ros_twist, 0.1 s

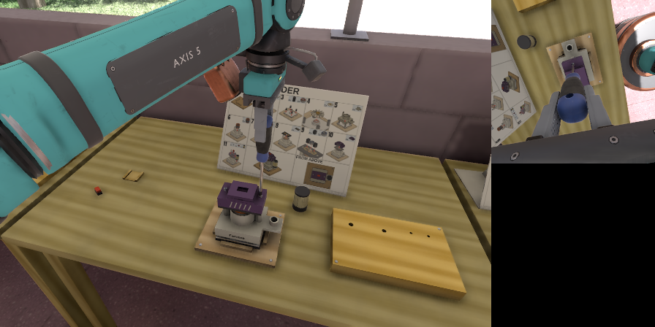R 590 -155 1154, 0 0 -100, -100 -9 0, 31. Camera 138 -316 1434, 73 32 -60, 41 -91 1

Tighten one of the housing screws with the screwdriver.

twist: {linear: {x: 0.001, y: 0.000, z: 0.003}, angular: {x: -0.02, y: 0.02, z: -1.80}}
gripper: {position: 0.022}
